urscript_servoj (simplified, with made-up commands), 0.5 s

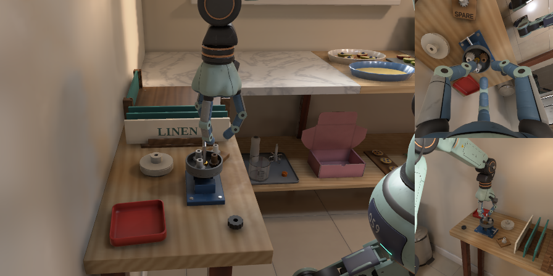R joints 6 8 103 2 58 -128, 430 -44 140, 0 0 -100, -52 86 0, 32, tips 0 -24 146, 21 12 146, -21 12 147. Torso joints 155. Base. Camera 501 572 456, -8 -88 -47, -100 8 1
servoj([0.1043, 0.1324, 1.8047, 0.0265, 1.0061, -2.2293])
rq_move(198)
set_thumb([0.000, -0.024, 0.146])
set_index([0.021, 0.012, 0.146])
set_middle([-0.021, 0.012, 0.147])
set_torso([0.155])
set_base([0.000, 0.000, 0.0000])

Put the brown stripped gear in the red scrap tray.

servoj([0.1026, 0.1678, 1.8424, 0.0282, 0.9334, -2.2306])
rq_move(199)
set_middle([-0.020, 0.012, 0.147])
set_base([0.000, 0.000, 0.0003])
